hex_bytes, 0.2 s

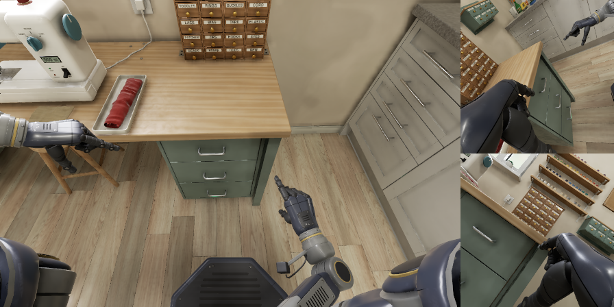R 154 596 254, -22 64 73, -19 -77 62, 72, tips 15 -12 123, 15 106 124, 6 44 74, -10 40 66, -22 39 60. L -348 435 288, 18 98 3, -87 17 -46, 71, tips 15 12 123, 15 -106 124, 7 -44 74, -10 -40 66, -21 -39 60. Base. Head 0 55. Camera 744, 0 82 57, 100 0 0

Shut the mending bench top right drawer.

done
